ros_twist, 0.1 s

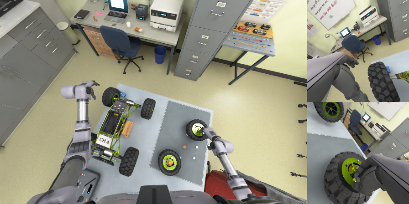R 264 -425 856, -2 1 -100, 97 23 -1, 10, tips 15 34 124, 22 60 125, 5 58 125, -12 42 56, -28 40 51. L 592 424 1073, 0 0 -100, -100 0 0, 96, tips 15 12 123, 26 -105 124, 5 -106 125, -16 -106 122, -40 -102 103. Base. Camera 216 -2 1773, 36 -1 -93, -4 -100 0

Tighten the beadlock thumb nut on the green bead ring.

right_twist: {linear: {x: 0.000, y: 0.000, z: 0.000}, angular: {x: 0.05, y: 0.06, z: -1.34}}
right_gripper: {position: 0.000}
right_thumb: {thumb_x: 0.000, thumb_y: 0.000, thumb_z: 0.000}
right_index: {index_x: 0.000, index_y: 0.000, index_z: 0.000}
right_middle: {middle_x: 0.000, middle_y: 0.000, middle_z: 0.000}
right_ring: {ring_x: 0.000, ring_y: 0.000, ring_z: 0.000}
right_little: {little_x: 0.000, little_y: 0.000, little_z: 0.000}
left_twist: {linear: {x: 0.000, y: 0.000, z: 0.000}, angular: {x: 0.00, y: 0.00, z: 0.00}}
left_gripper: {position: 0.096}
left_thumb: {thumb_x: 0.000, thumb_y: 0.000, thumb_z: 0.000}
left_index: {index_x: 0.000, index_y: 0.000, index_z: 0.000}
left_middle: {middle_x: 0.000, middle_y: 0.000, middle_z: 0.000}
left_ring: {ring_x: 0.000, ring_y: 0.000, ring_z: 0.000}
left_little: {little_x: 0.000, little_y: 0.000, little_z: 0.000}
cmd_vel: {linear: {x: 0.000, y: 0.000}, angular: {z: 0.00}}
